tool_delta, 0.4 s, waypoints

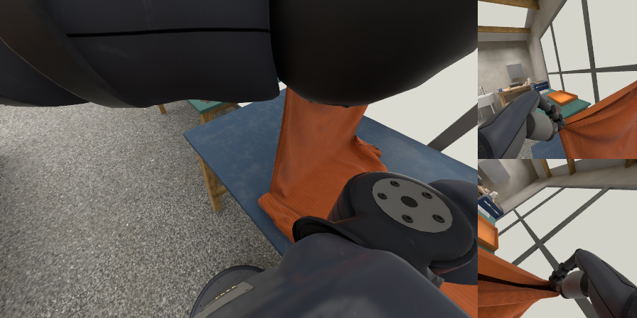R 455 92 562, 16 67 72, -16 -71 69, 0, tips 14 42 125, 23 49 125, 7 51 126, -10 43 56, -22 42 51. L 86 92 281, 33 73 59, 33 50 -80, 0, tips 12 -43 123, 22 -43 123, 7 -54 126, -10 -43 56, -22 -42 51. Base. Head -35 50. Camera 1324, 0 77 64, 100 0 0

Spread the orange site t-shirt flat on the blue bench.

R507500509502500500500t505535482i495484492m497483490r500500500l501499500 L493498508499500500500t507468483i497511494m498517491r500500500l500500500 B500500500
